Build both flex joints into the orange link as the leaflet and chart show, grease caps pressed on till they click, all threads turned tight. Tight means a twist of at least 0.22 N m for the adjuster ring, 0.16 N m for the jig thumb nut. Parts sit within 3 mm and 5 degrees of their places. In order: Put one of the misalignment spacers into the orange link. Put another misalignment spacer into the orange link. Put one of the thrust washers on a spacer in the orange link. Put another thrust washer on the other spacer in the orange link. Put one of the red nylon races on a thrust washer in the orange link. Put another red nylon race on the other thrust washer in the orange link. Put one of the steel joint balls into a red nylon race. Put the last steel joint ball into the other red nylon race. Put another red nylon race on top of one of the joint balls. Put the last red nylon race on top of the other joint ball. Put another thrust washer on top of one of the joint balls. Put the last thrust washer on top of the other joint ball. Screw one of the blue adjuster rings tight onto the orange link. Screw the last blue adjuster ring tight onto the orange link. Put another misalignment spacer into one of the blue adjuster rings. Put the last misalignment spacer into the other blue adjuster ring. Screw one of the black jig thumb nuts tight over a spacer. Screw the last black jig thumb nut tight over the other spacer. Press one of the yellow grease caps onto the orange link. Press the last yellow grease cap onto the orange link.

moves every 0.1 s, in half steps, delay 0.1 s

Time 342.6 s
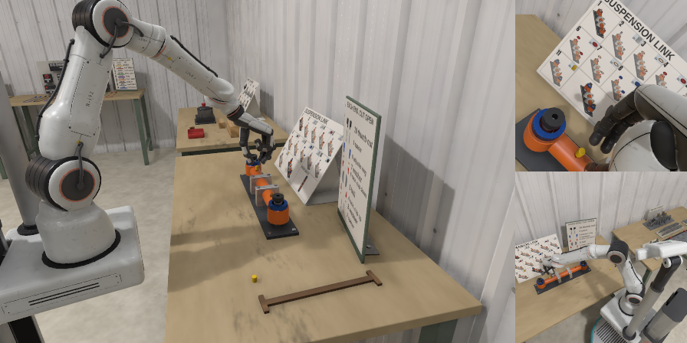C522 R496604536500600500592500538023t521544677i534589678m509589678r486558593l470556585e413490445

R499498380500492500500
R497498376500492500500
R497498376498492501500
R497498382499492503500
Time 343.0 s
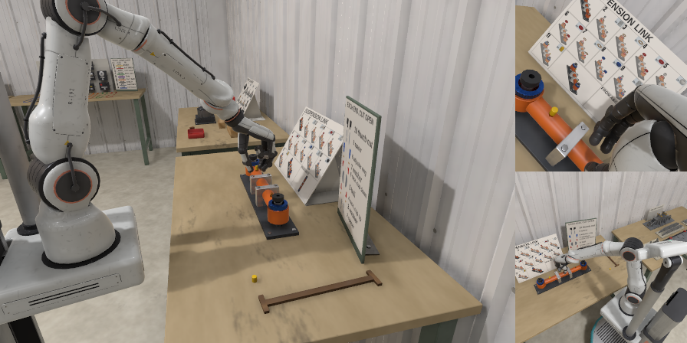C522 R496603507501600501589499545023t521544677i533589678m509589678r486557594l470556585e403483426

R499498392499494503500
R500498407498494501500
R498498416498494501500
R499498418498494501500
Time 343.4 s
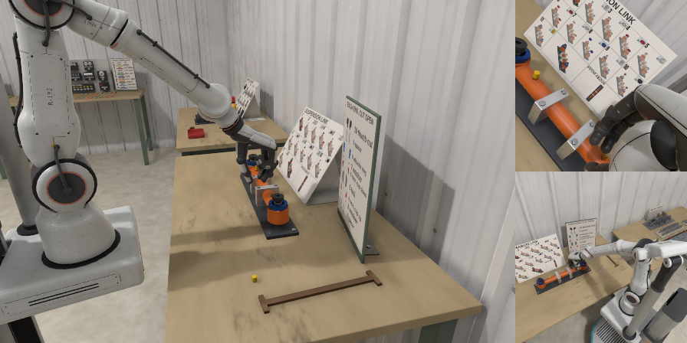C522 R495603488501600501587499549023t521544677i533589678m509589678r486557594l470556585e397481419

R499498418498494501500
R499500418496494501500
R500506413496494501500
R500514413499494503500
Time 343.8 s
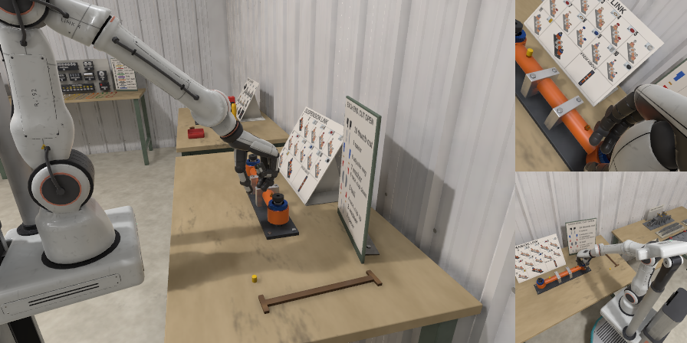C522 R495603467501600500584499554023t521544677i533589678m509589678r486557594l470556585e390481414

R500522409499494503500
R498526401498492501500
R498530395498492501500
R498534384498492501500
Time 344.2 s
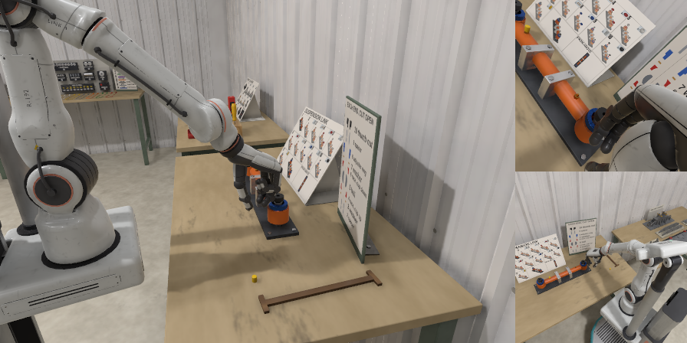C522 R495606450500600501582499557023t521544677i533589678m509589678r486557594l470556585e389481414

R499534382498492501500
R499534380496490501500
R497534382496490501500
R498534384497492503500
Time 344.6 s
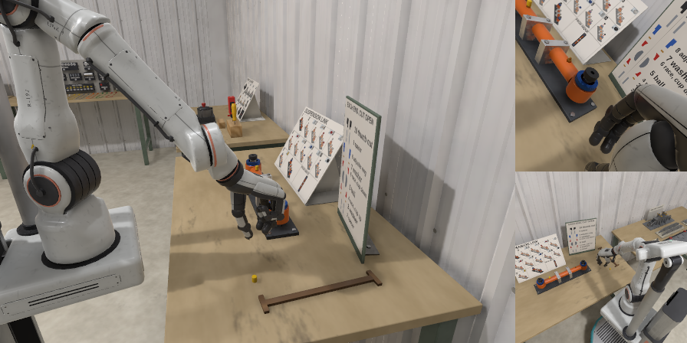C522 R495614421501600501577498563023t521544677i533589678m509589678r486557594l470556585e399481411

R499528405497494503500
R499518435496494501500
R498510465
hold
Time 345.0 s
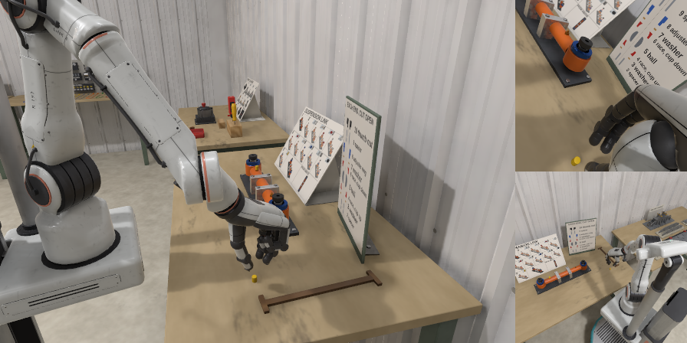C522 R495619404501600501575498566023t521544677i533589678m509589678r486557594l470556585e406483406

hold
hold
hold
hold
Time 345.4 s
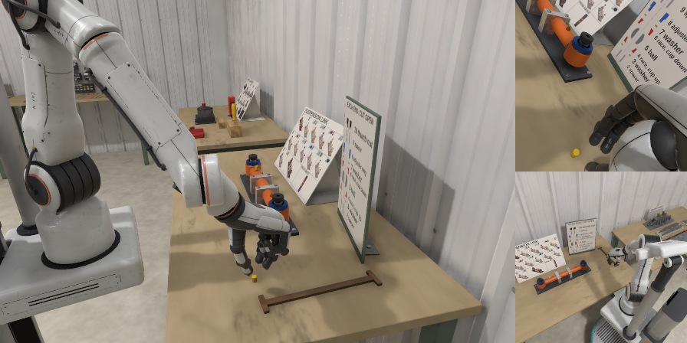C522 R495620402500600500575500567023t521544677i533589678m509589678r486557594l470556585e407483406

hold
R499500503
hold
hold
R496508508
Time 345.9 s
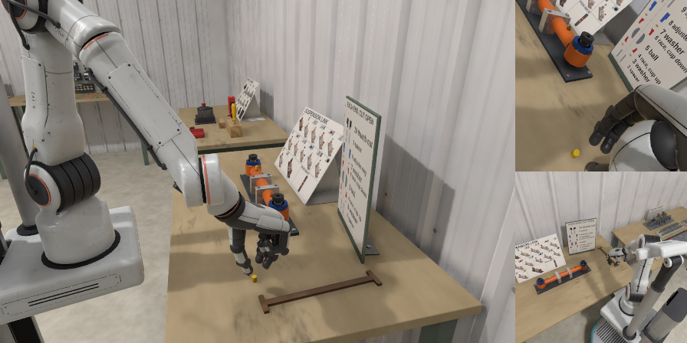C522 R495620402500600500575500567023t521544677i533589678m509589678r486557594l470556585e407483406

R494516515
R492526520
R490532520
R494536513
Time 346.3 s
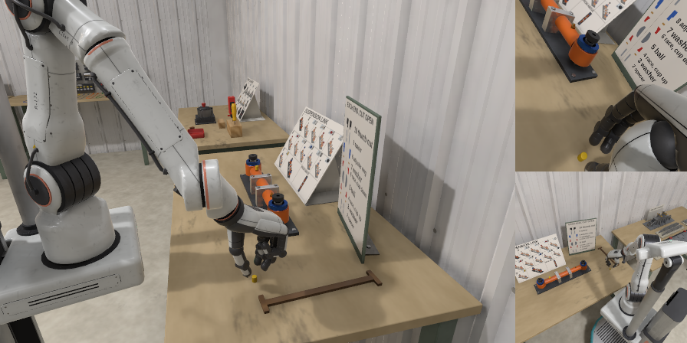C522 R494624406500600500574500567023t521544677i533589678m509589678r486557594l470556585e409483406

R498536505
R498530501
R497520499
R497512499
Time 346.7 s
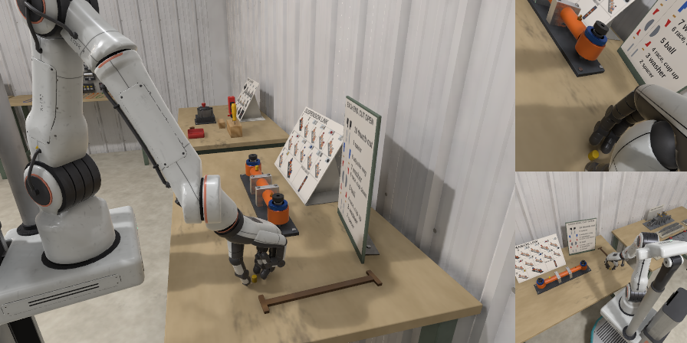C522 R493632407500600500574500567023t521544677i533589678m509589678r486557594l470556585e414485404

R498510501
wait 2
R498502501
R498498501
hold
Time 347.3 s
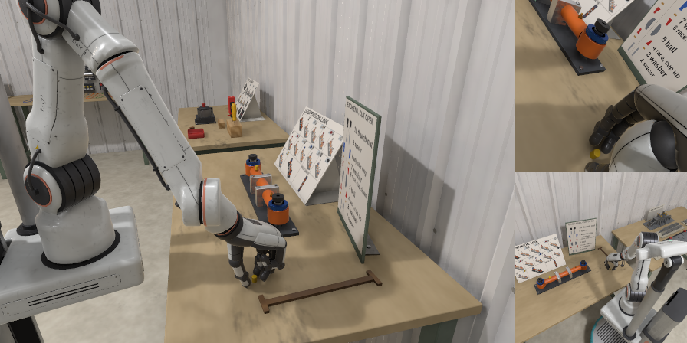C522 R493632407500600500575500567023t521544677i533588678m509589678r486557594l470556585e415485403

hold
R500498500
hold
Rt500503500i500496500m500497500
Rt500505500i500494500m500494500
Rt500505500i500494500
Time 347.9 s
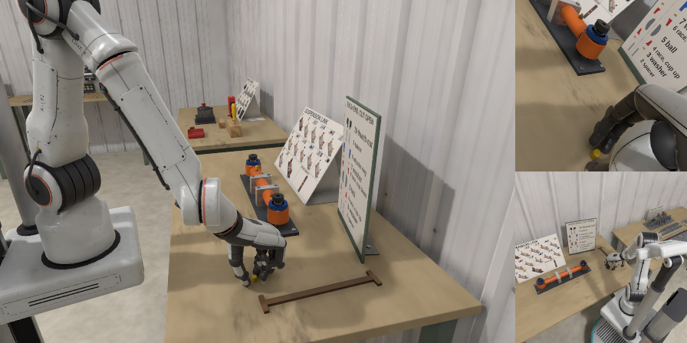C522 R493632407500600500575500567020t521546677i534586679m509587678r486557594l470556585e415485404

Rt500505500i500494500m500494500
Rt500505500i500494500m500494500
Rt500505500i500493500m500494500
Rt500505500i500494500m500494500
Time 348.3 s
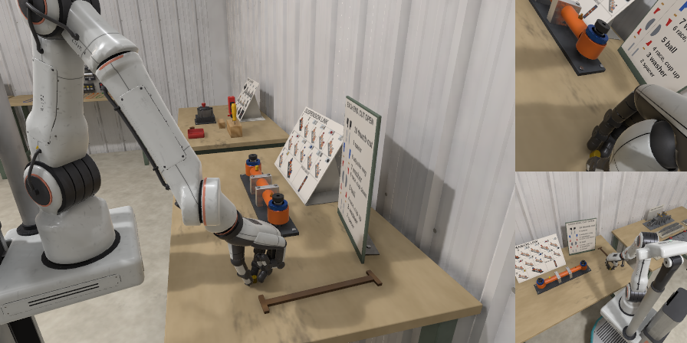C522 R493632407500600500575500567005t522552677i534579679m509579678r486557594l470556585e415485404

Rt500502499i500498499m500499499
Rt500506498i499498498m500498498r500501497l500500497
Rr500500496
Rt501507498i499496499m500496499r500500496l501500496
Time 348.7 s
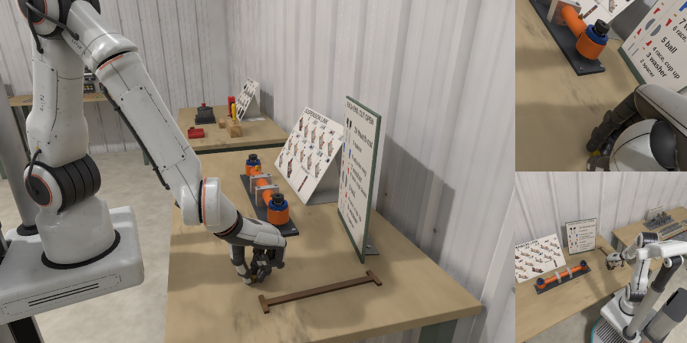C522 R493632407500600500574500567003t521553677i534577678m509578678r486557592l470556583e415485404

Rr500500496l501501496
hold
Rr500501496l500501497
hold
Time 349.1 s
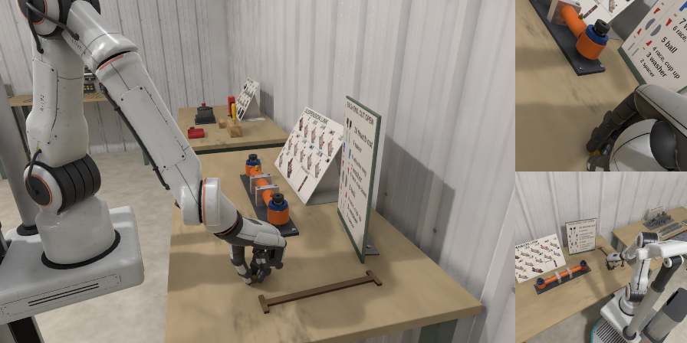C522 R493632407500600500575500567002t522554677i534576679m509577679r486557587l470557578e415485404

hold
R500496500r499502498l500501499
R500492500
R498486501
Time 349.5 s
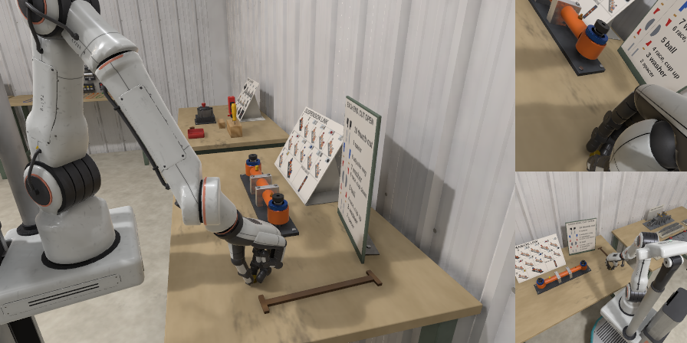C522 R493632407500600500575500567002t522554677i534576679m509577679r486559584l469558576e415485404

R498478501
R501458508
R505444520
R510444547
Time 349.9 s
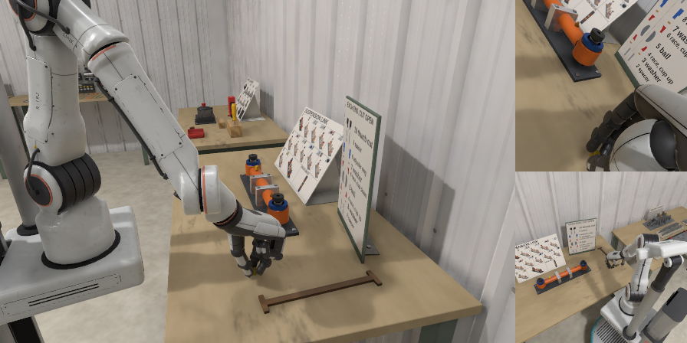C522 R493625408500600500575500567002t522554677i534576679m509577679r486559584l469558576e410483406

R517454573
R519458593
R523456604
R523456609
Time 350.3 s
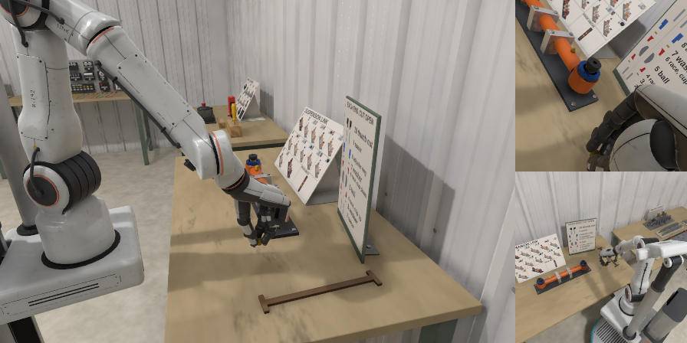C522 R497614425500600499575501567002t522554677i534576679m509577679r486559584l469558576e401481412

R523456609
R523456609
R523458609
R523462609
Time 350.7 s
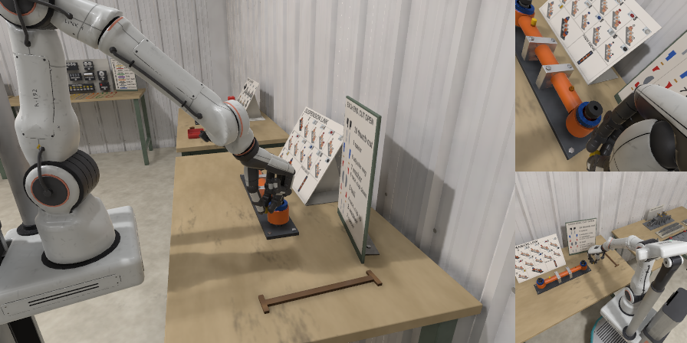C522 R502605449499600499575501567002t522554677i534576679m509577679r486559584l469558576e398481415

R525472608
R523494604
R520516595
R513526569
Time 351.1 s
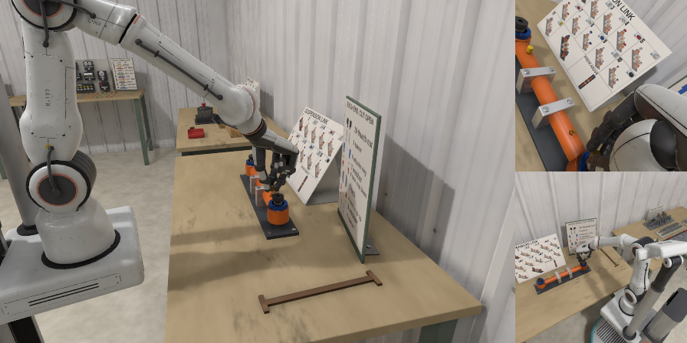C522 R507602473499600499574501567002t522554677i534576679m509577679r486559584l469558576e403482418

R509526544
R502514518
R501504504
hold
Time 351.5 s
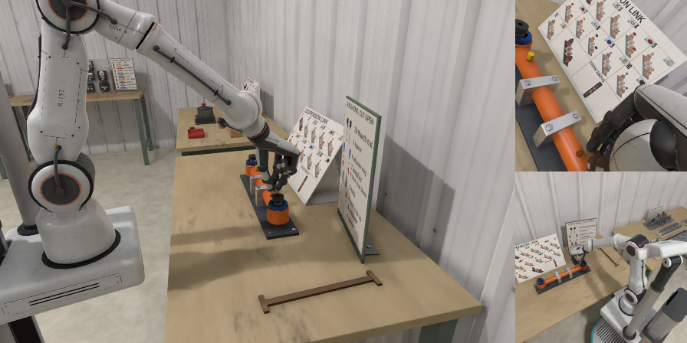C522 R509606482499600500574501567002t522554677i534576679m509577679r486559584l469558576e410483423

hold
hold
hold
R499498496
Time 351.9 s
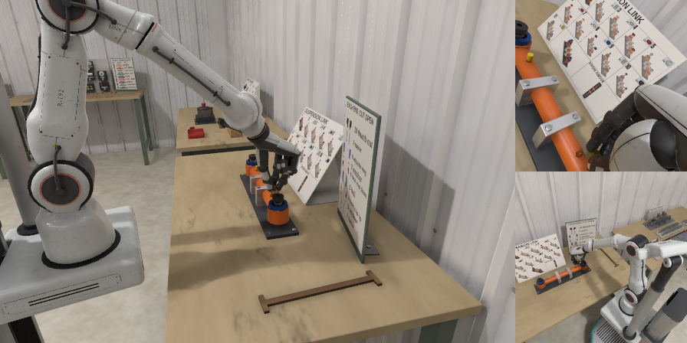C522 R509606482500600500574500567002t522554677i534576679m509577679r486559584l469558576e410483423

hold
hold
hold
R494508513
R490516525
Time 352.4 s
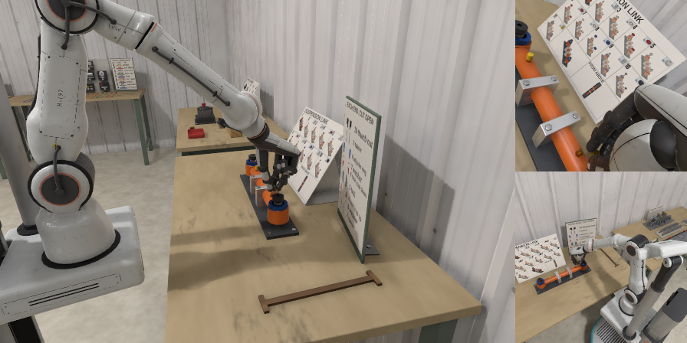C522 R509606481500600500574500567002t522554677i534576679m509577679r486559584l469558576e410483422

R490516520
R496510506
R499508498
R499508498
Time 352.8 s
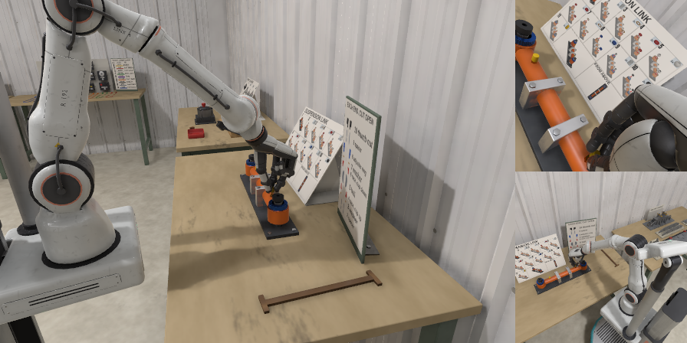C522 R508609485500600500575500567002t522554677i534576679m509577679r486559584l469558576e411484424

R499508498
R497508499
Rm500496498
Rt501505499
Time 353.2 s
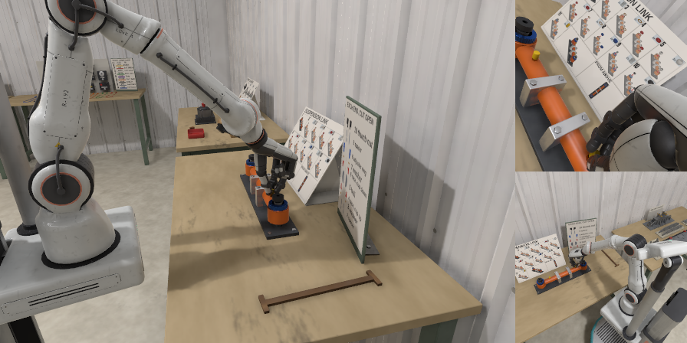C522 R508611485500600500574500567002t522554677i534576679m509577679r486559584l469558576e413484425

Rr500500501
Rl501499501
Rt500507498r500499502
R499500498t501512496i499494498m499495497r499500500l501500500
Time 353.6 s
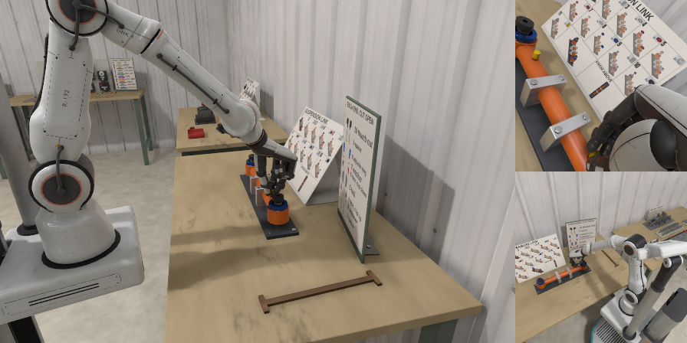C522 R508611485500600500574500567002t522553677i534576679m509576678r486559584l469558576e413484425

R499504498t501513496m499494497r500501497l500501498
R499506498t501514496i498493498l500501497
R499508498t500515495i498492497m500494497r500501497l500501497
R500512500t501516495r500501497l500501498
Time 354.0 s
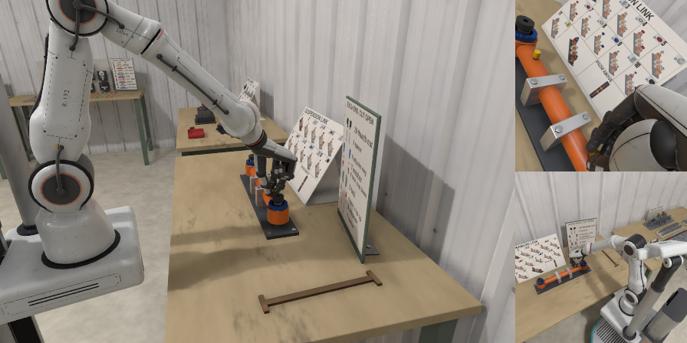C522 R508612485500600500574500567000t522554677i534575679m508575677r486560582l469558575e413484425

R502516499t501517494i498491496m500494497r500502498l500501498
hold
Ri497493497r499501499
hold
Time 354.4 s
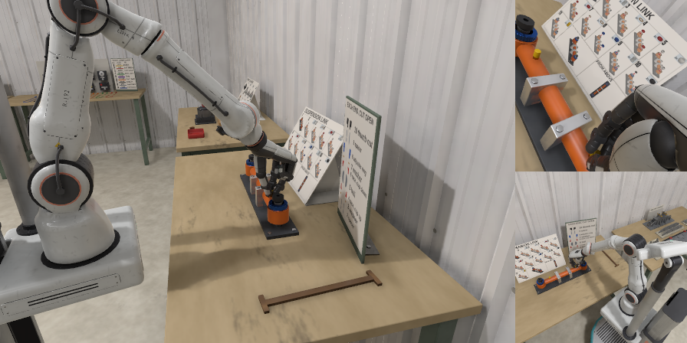C522 R508613485500600501574500567000t522554677i535574678m509573676r486561580l468560572e414485425

hold
R501502497
R501492497
R502492499
